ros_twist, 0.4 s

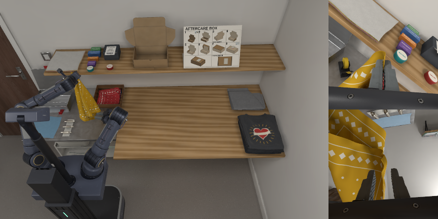R 454 -131 1019, 26 94 -21, -97 26 0, 26. L 539 -36 1364, 89 18 -42, 37 -83 42, 2. Base. Camera -742 -705 2449, 66 3 -75, 1 -100 -3

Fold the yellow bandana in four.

right_twist: {linear: {x: 0.020, y: 0.068, z: -0.018}, angular: {x: 0.01, y: -0.01, z: 0.06}}
right_gripper: {position: 0.026}
left_twist: {linear: {x: 0.000, y: 0.000, z: 0.000}, angular: {x: 0.00, y: 0.00, z: 0.00}}
left_gripper: {position: 0.000}
cmd_vel: {linear: {x: 0.000, y: 0.000}, angular: {z: 0.000}}
